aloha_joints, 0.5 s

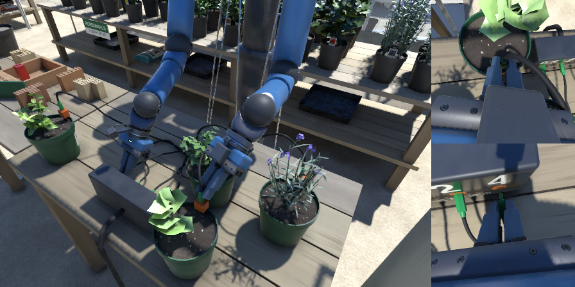R joints -22 20 68 -19 -62 -155, 626 -62 63, 50 -10 -86, 0 -99 12, 11. L joints 11 9 97 21 -64 -28, 637 254 188, 72 -18 -67, -26 -97 -1, 11. Torso joints 819. Base. Camera 946 491 669, -63 -42 -65, -56 83 0
[0.197, 0.160, 1.701, 0.365, -1.111, -0.497, 0.11, -0.386, 0.343, 1.182, -0.327, -1.087, -2.702, 0.11, 0.819, 0.000, 0.000, 0.000]

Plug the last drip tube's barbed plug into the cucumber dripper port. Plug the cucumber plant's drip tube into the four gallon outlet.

[0.189, 0.174, 1.734, 0.336, -1.196, -0.461, 0.00, -0.386, 0.337, 1.196, -0.326, -1.094, -2.705, 0.00, 0.819, 0.000, 0.000, 0.000]
